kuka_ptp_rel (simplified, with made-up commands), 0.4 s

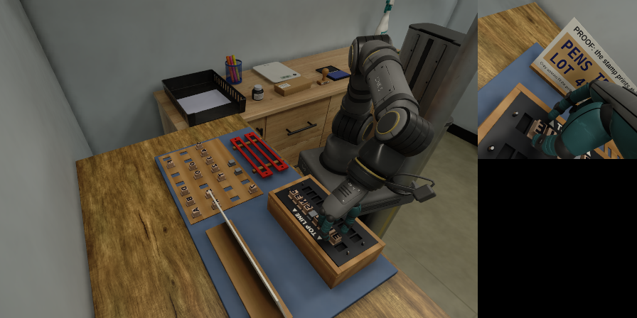R joints -30 13 35 87 -37 66 67, 351 366 106, -8 0 -100, 99 11 -7, 10, tips 19 20 105, 18 58 105, 4 28 69. Torso joints 381. Base. Camera 601 609 550, -19 -73 -65, -96 27 -1

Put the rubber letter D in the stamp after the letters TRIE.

PTP_REL {A1 11.47, A2 -7.43, A3 -5.23, A4 7.31, A5 9.99, A6 -9.82, A7 -17.19}
GRIP(10.2)
